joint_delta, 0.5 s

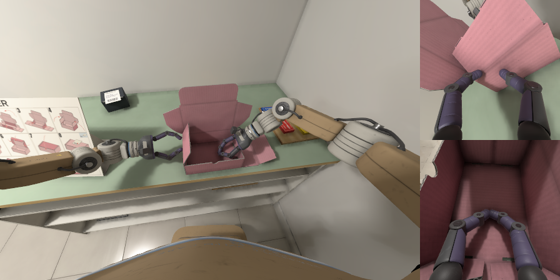R joints 67 21 -72 60 -64 19 115, 442 -59 16, -10 73 -68, 99 13 0, 0, tips 0 -7 144, 0 4 145. L joints 63 49 -102 88 10 30 106, 451 115 75, 29 -94 -20, -72 -7 -69, 31, tips 0 25 145, 0 -22 147. Torso joints 464. Base. Head -2 51. Camera 97 -1 528, 63 -2 -78, -3 -100 0

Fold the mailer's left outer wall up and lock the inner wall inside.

R491494494486508502490500t500515493i500477487 L612484411510457515163499t500501500i500505498
